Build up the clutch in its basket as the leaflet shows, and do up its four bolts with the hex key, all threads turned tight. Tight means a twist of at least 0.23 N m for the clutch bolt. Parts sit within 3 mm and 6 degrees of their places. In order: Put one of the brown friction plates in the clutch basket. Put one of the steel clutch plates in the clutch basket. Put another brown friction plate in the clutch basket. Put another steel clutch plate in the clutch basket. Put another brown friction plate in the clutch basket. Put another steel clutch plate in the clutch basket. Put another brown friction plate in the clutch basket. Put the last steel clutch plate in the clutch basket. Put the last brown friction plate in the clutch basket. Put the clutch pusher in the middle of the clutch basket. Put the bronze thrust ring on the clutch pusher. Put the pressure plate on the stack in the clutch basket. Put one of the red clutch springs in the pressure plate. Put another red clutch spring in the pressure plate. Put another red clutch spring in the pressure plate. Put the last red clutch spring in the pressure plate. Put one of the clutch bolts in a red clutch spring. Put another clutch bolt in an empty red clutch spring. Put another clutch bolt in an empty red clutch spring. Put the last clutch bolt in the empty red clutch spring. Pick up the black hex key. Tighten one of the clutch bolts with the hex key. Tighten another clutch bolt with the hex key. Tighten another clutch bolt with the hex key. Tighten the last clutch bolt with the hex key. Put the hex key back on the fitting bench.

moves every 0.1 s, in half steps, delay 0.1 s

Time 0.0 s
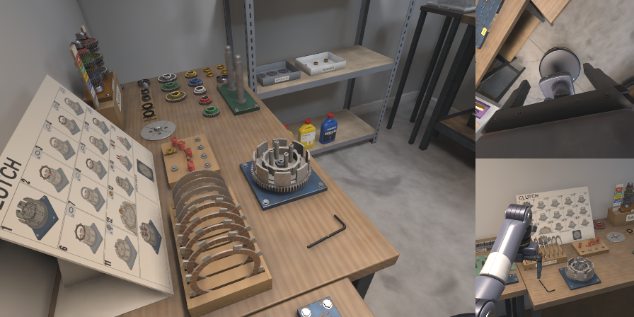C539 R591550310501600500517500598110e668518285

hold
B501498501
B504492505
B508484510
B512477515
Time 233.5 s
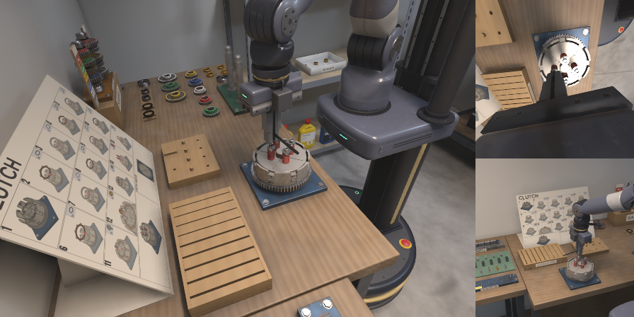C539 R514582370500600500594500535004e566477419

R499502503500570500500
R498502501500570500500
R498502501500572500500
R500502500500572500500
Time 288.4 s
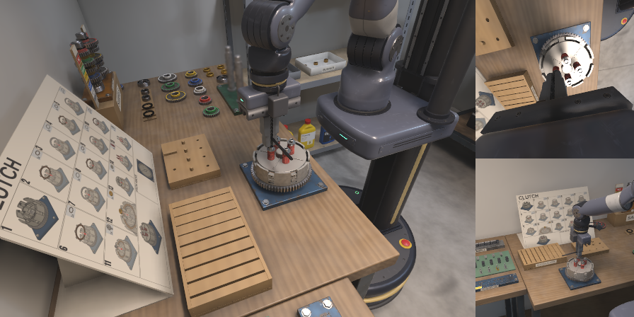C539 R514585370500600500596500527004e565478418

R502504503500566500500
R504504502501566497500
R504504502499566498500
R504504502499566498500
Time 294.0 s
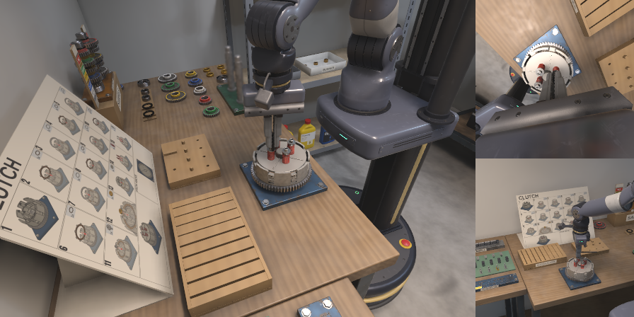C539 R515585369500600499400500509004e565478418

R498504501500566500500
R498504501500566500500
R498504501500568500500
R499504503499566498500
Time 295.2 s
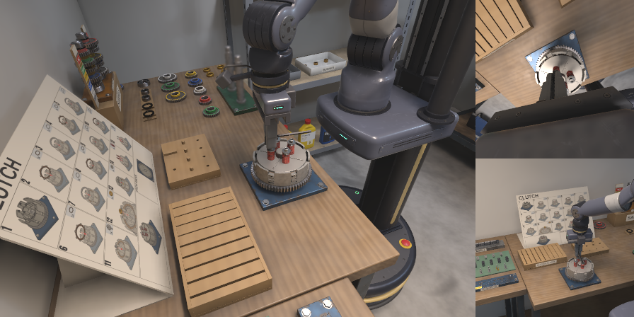C539 R514585369500600500497500600004e564478417

R500504504499566498500
R500504504499568498500
R500504504500566500500
R500504504500566500500
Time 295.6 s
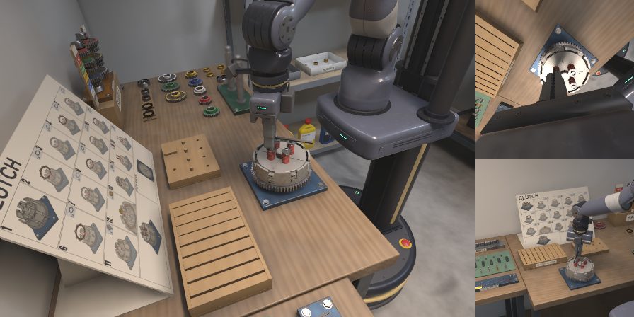C539 R514585369500600499544501590004e564478418

R500504504501566497500
R500504504499566498500
R500504504500566500500
R502504503500566500500
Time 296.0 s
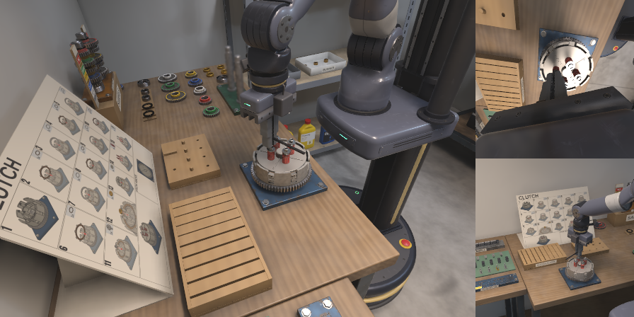C539 R514585369500600499580500560004e564478418

R502504503499566498500
R503504505499566498500
R503504505500568500500
R502504503502566499500
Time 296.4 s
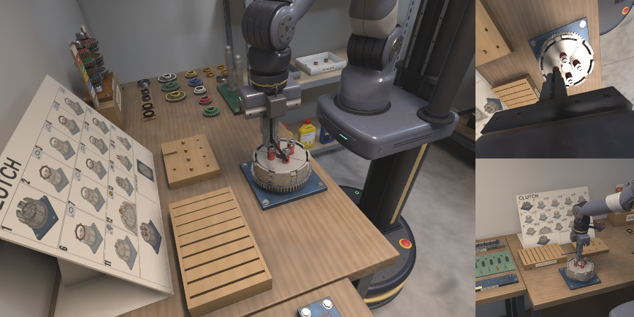C539 R514585370500600499599500516004e565478418

R504504502501566497500
R504504502499568498500
R504504502500566500500
R504504502500560500500
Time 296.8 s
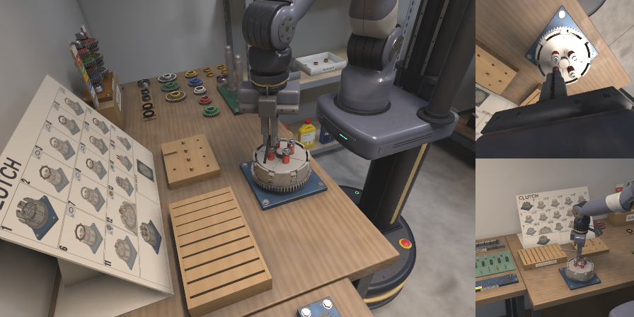C539 R514585370500600500595500468004e565478418

R504504502499540498500
hold
R501504502500504500500
hold
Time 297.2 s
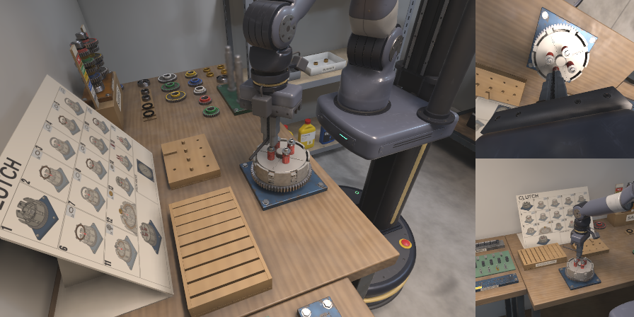C539 R514585370500600500585500447004e565477418

hold
R501484502500462500500
R501468502500420500500
R503472501500394500500
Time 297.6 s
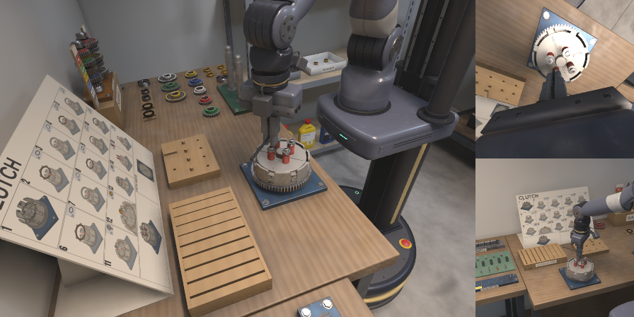C539 R514583370500600500593500464004e566477419

R507490500500384500500
R507500500500380500500
R504502502500380500500
R499502503500382500500
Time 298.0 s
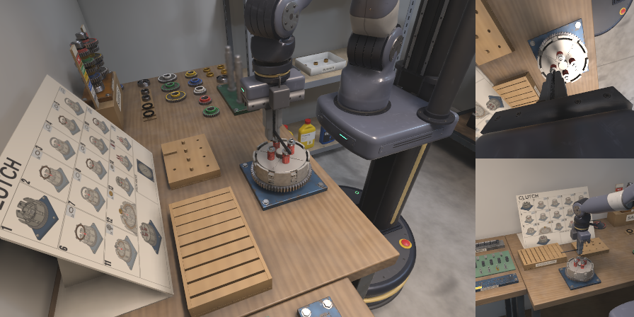C539 R515581370500600500588500548004e567476420

R499502503500380500500
R501500502501380502500
R501500502501380502500
R501502502500380500500
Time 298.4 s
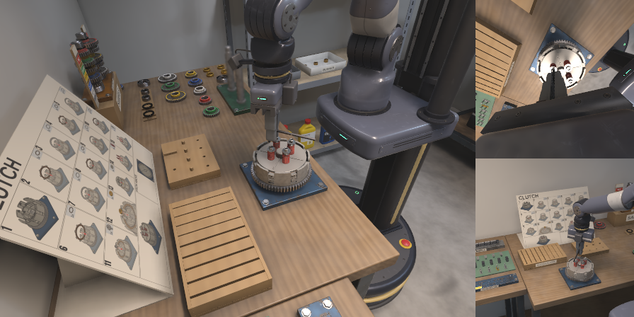C539 R515581370500600500517500598004e567476420

R499502503500380500500
R499500503500380500500
R501500502500380500500
R500502500500382500500
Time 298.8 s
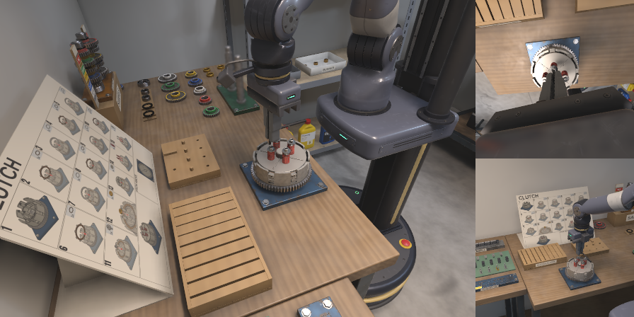C539 R515582370500600500434500575004e566477419

R501502502500380500500
R499500503498378501500
R499500503499378503500
R501500502501380502500
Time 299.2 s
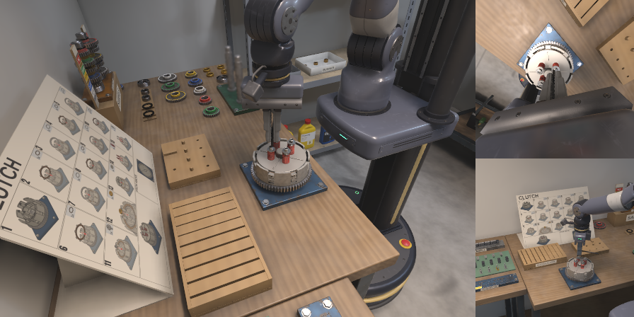C539 R515582370500600500400500495004e566477419

R501502502501380502500
R501502502500380500500
R501502502500382500500
R501502502500380500500
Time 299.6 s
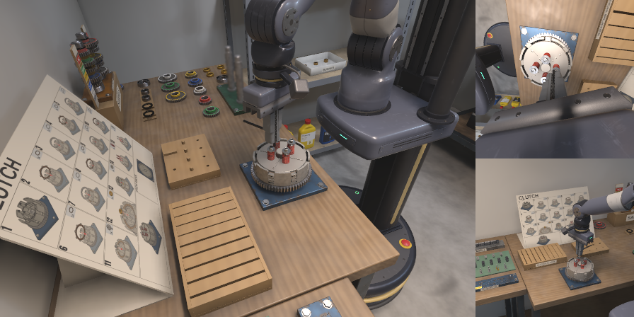C539 R515583370500600500442500419004e566477419

R499506503500388500500
R499510503498428501500
R501512502498474501500
R501508502
